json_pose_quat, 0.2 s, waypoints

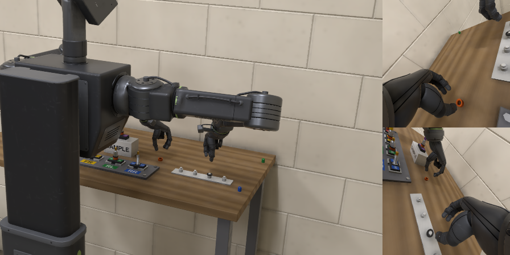R 431 -284 946, 0 1 -100, 83 56 0, 31, tips 13 17 104, 20 61 105, 5 61 105, -8 34 56, -18 33 50. L 503 -68 915, 0 0 -100, -87 50 0, 28, tips 13 -19 105, 20 -59 105, 5 -59 105, -9 -34 55, -18 -33 50. Base. Camera -1072 -769 1567, 89 33 -31, 36 -93 5
{"right": {"position": [0.431, -0.284, 0.946], "rotation": [0.003, -0.471, -0.882, -0.003], "gripper": 0.031, "thumb": [0.013, 0.017, 0.104], "index": [0.020, 0.061, 0.105], "middle": [0.005, 0.061, 0.105], "ring": [-0.008, 0.034, 0.056], "little": [-0.018, 0.033, 0.050]}, "left": {"position": [0.503, -0.068, 0.915], "rotation": [0.001, -0.500, 0.866, -0.001], "gripper": 0.028, "thumb": [0.013, -0.019, 0.105], "index": [0.020, -0.059, 0.105], "middle": [0.005, -0.059, 0.105], "ring": [-0.009, -0.034, 0.055], "little": [-0.018, -0.033, 0.050]}, "base": [0.000, 0.000, 0.000]}

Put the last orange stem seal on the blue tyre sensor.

{"right": {"position": [0.431, -0.290, 0.926], "rotation": [-0.001, -0.499, -0.867, 0.000], "ring": [-0.008, 0.034, 0.055], "little": [-0.018, 0.033, 0.051]}, "left": {"position": [0.503, -0.067, 0.915], "rotation": [0.001, -0.498, 0.867, -0.002], "gripper": 0.029, "thumb": [0.013, -0.018, 0.105], "index": [0.020, -0.060, 0.105], "middle": [0.005, -0.060, 0.105], "ring": [-0.009, -0.033, 0.055]}, "base": [0.000, -0.001, 0.000]}
